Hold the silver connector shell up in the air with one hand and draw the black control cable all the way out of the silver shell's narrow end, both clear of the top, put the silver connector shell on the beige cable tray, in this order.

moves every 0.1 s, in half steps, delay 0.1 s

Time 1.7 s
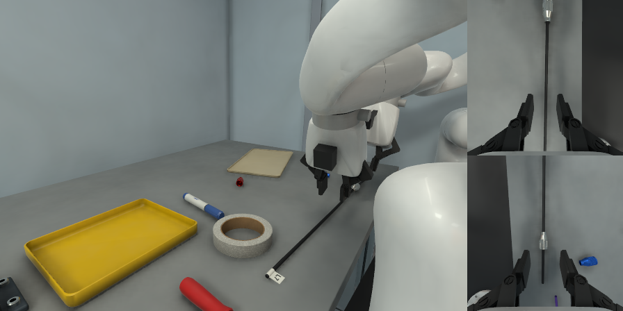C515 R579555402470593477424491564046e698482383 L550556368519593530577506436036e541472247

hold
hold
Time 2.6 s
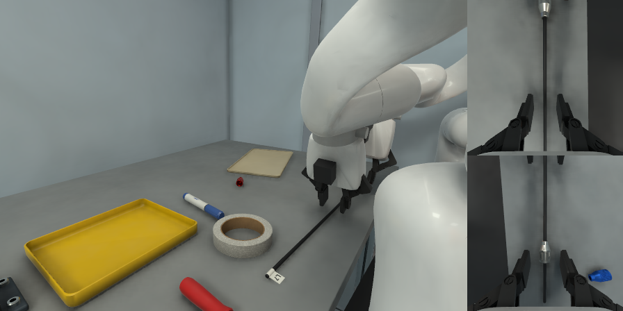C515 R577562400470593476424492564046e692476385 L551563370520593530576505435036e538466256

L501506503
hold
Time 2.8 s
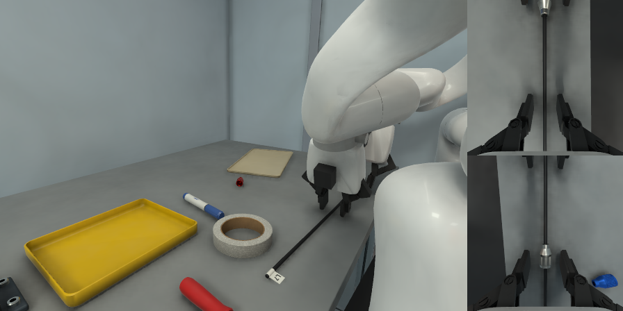C515 R577564399470592476424492564046e691474386 L552565371520593530576505435036e538465258

hold
R500500500500502500460 L502506501500500500464
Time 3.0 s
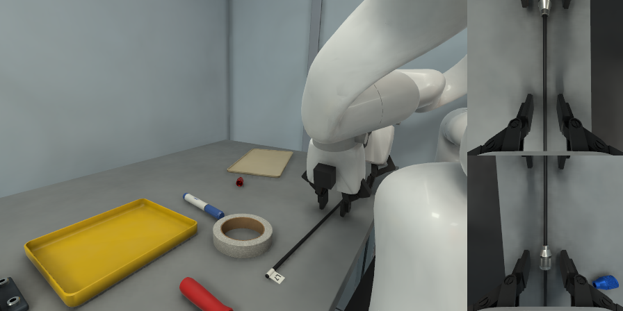C515 R576564399470592476424492564046e691474386 L552565371520593530576505435036e538465258

R500500500500502500460
R500500500500500500460 L500506500
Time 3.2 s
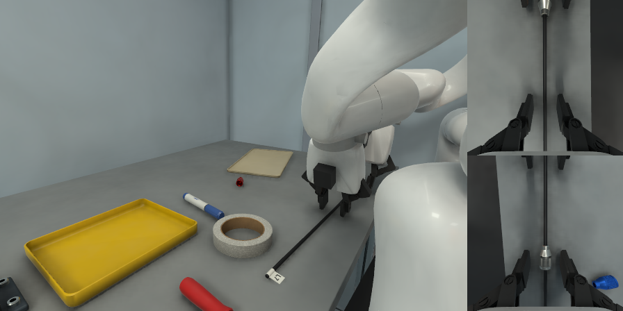C515 R576564399470592477424492565045e691474386 L552565371520593530576504435035e538465258

R500500500500500500467
hold
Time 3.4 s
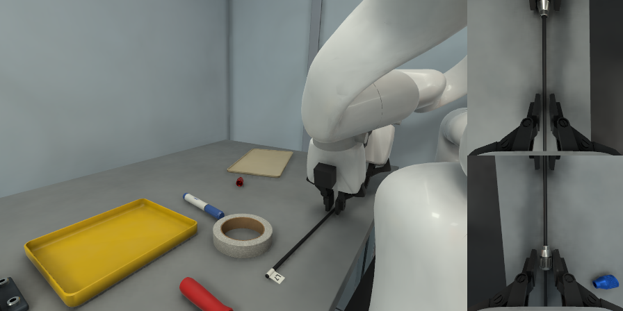C515 R576564399470592477424492565019e691474386 L552565371520593530576504435005e538465258

hold
hold
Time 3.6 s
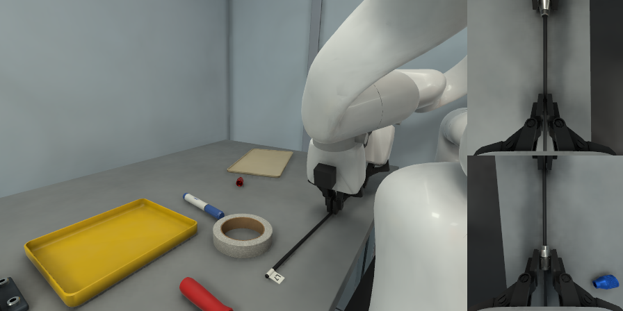C515 R576564399470592477424492565018e691474386 L552565371520593530576504435005e538465258

hold
R500474500 L500480500
R500446500 L500452500
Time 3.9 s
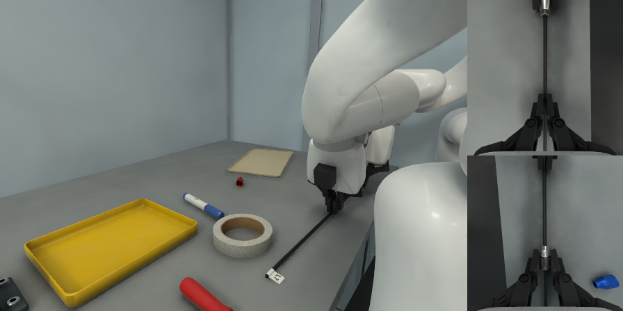C515 R577564399470593477424492565018e691474386 L552565371520593530576504435005e538465258

R496412499e530538479 L501412503502500501500
R499396502e521534475 L497394501
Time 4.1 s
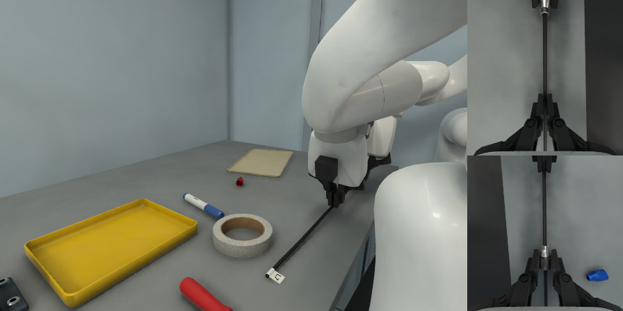C515 R576558399469592477424491565018e694477385 L552559371520593531576505435005e538467255

R499384502e511524480 L499380502
R499384502e502510488 L498382499
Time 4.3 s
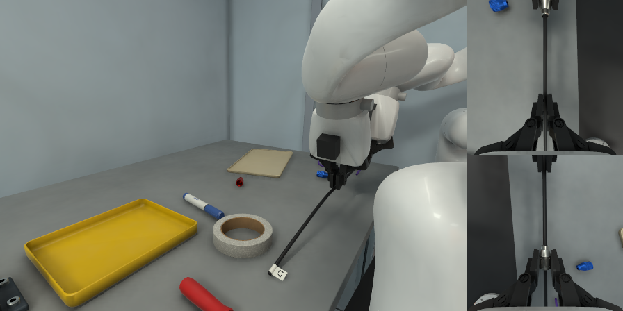C515 R576547399469592477425491565018e696481383 L552548371520593531576506435005e540471249

R499390502e494498494 L500388500
R499400502e489492496 L498400499
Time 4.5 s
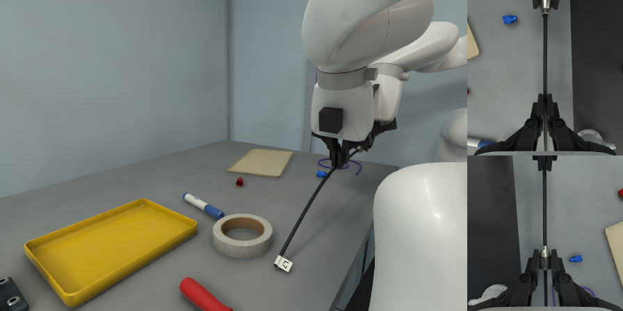C515 R576536399469592477425491565018e697483381 L552537371520593531576506435005e540473246

R499422502 L491420491
R498442499 L480440478
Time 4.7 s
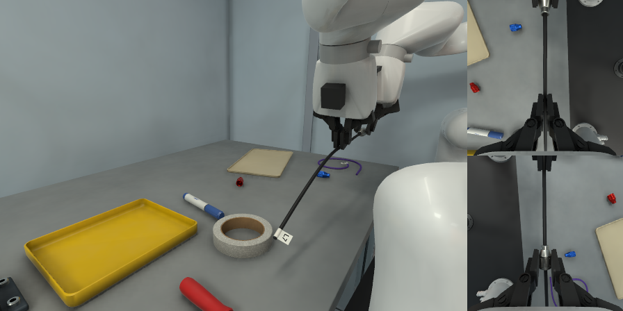C515 R577526400469592477425491565018e696482381 L552528371520593531576505435005e541474245

R498470499 L467470461
R499486502 L457488452
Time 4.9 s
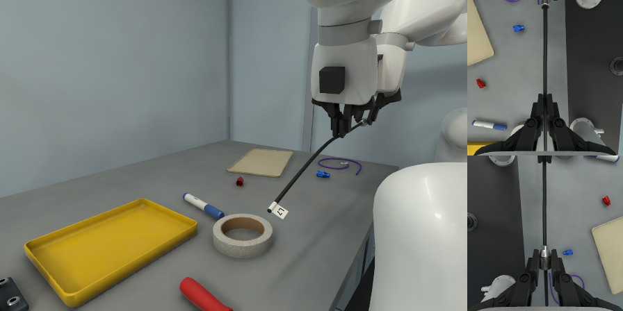C515 R576521399470592477424491565018e695481381 L549523368520593531576505435005e541475243

L451498444
L449500443
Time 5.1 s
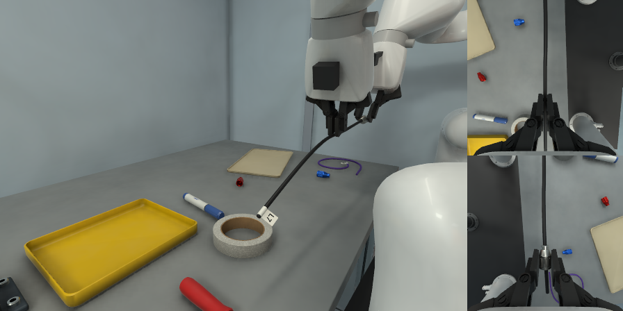C515 R576521400470592477424492565018e695481381 L545522363520593531576505435005e542479239

L450500441
L450500441
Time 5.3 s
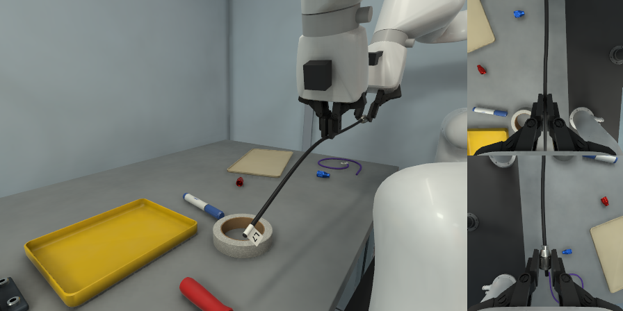C515 R576521400470592477424492565018e695481381 L540522357520593531576505435005e543484235

L453498444
L455500447
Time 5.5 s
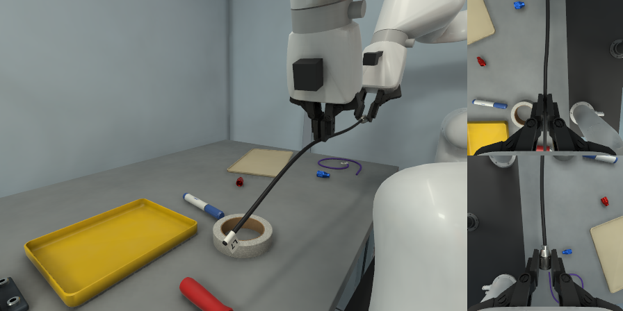C515 R576521400470592477424492565018e695481381 L535522351520593531576505435005e545489231

L459500453
L468500464
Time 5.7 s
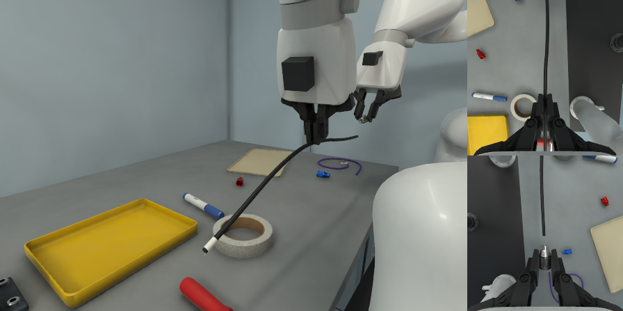C515 R576521400470592477424492565018e695481381 L530522346520593531576505435005e547493229

L480500478
hold
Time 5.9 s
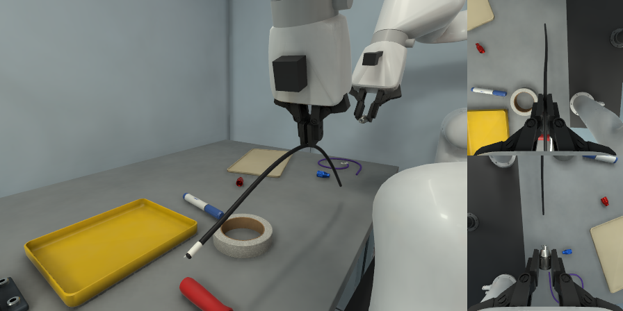C515 R576521400470592477424492565018e695481381 L528522343520593531576505435005e548495227

hold
hold
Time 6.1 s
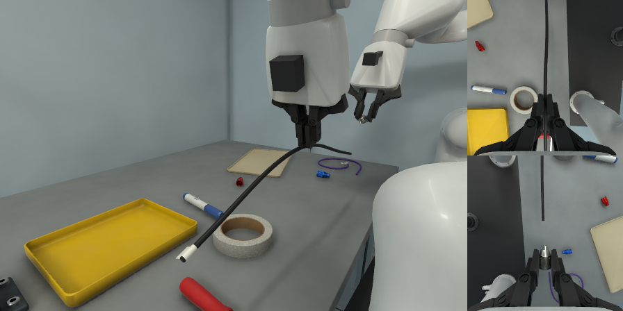C515 R576521400470592477424492565018e695481381 L527522342520593530576505435005e549496227

hold
hold
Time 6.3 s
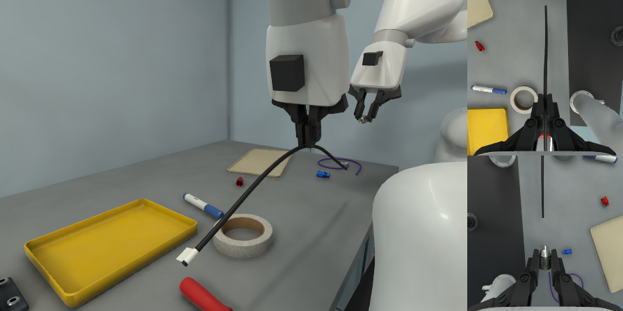C515 R576521400470592477424492565018e695481381 L527522342520593530576505435005e549496227

hold
hold
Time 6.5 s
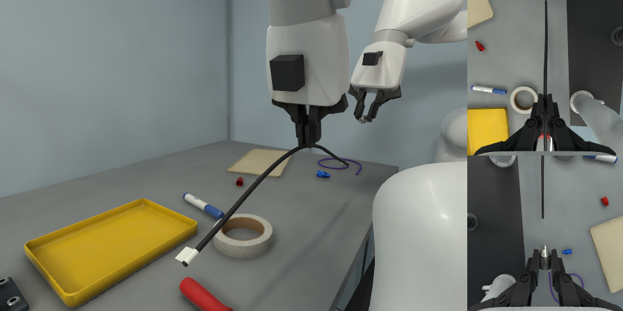C515 R576521400470592477424492565018e695481381 L527522342520593530576505435005e549496227

hold
hold
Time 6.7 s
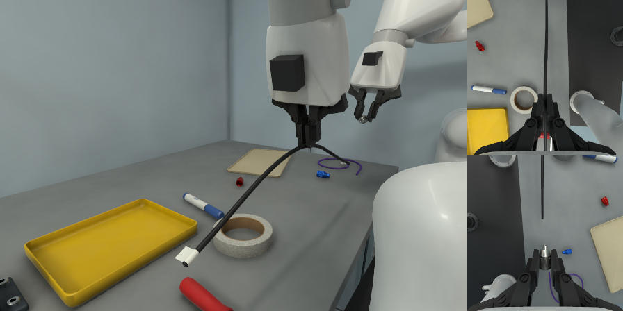C515 R576521400470592477424492565018e695481381 L527522342520593530576505435005e549496227

hold
hold
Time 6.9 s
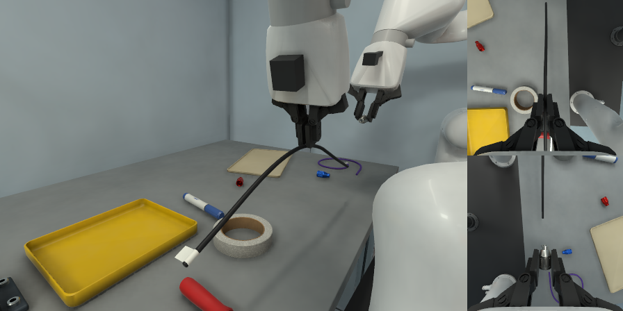C515 R576521400470592477424492565018e695481381 L527522342520593530576505435005e548496227

hold
hold
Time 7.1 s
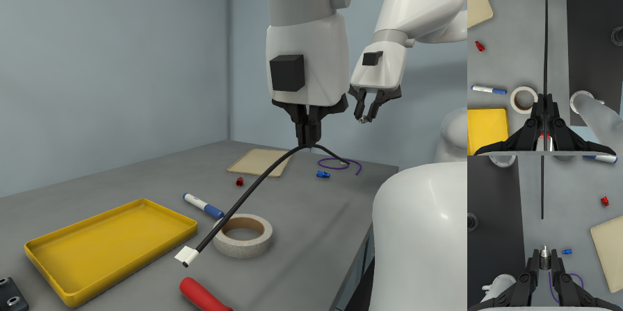C515 R576521400470592477424492565018e695481381 L527522342520593530576505435005e548496227

hold
R482504517500508500500 L511504512
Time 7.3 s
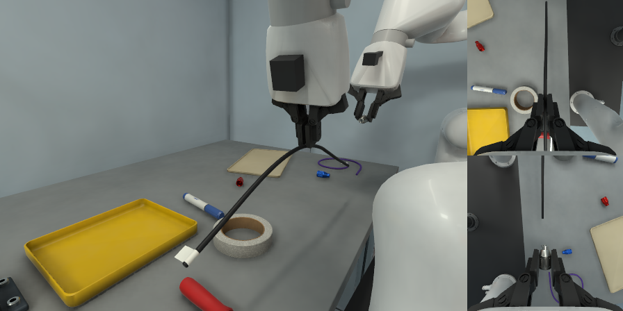C515 R576521400470592477424492565018e695481381 L527522342520593530576505435005e549496227

R462510538498518499500 L521512524
R442518561496524499500 L535522539e482482509
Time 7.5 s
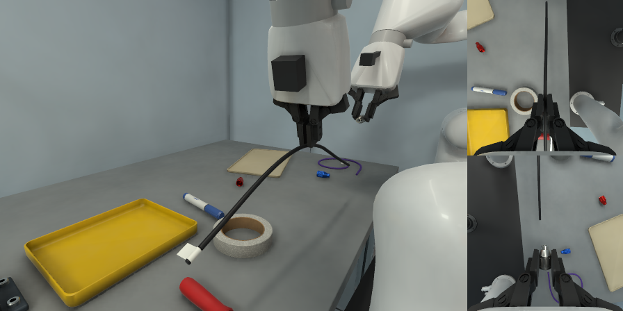C515 R574521402469592478427492568018e694480381 L528522344520593530576505435005e548495228

R428520575497526501500 L541528547
R419524585498528499500e413446513 L545532553
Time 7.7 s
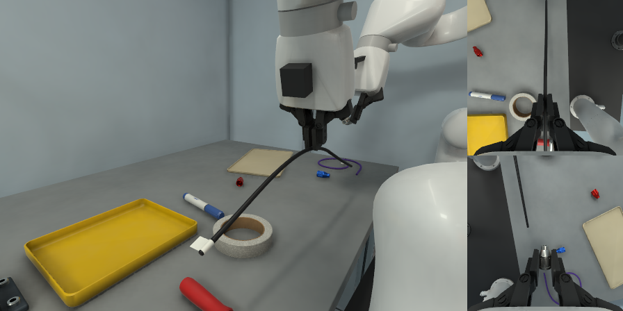C515 R568523408468592479433493574018e689476381 L532525348520593530576505435005e547493229

R418528587498528499500 L545538553
R420530583497528501500 L544540551
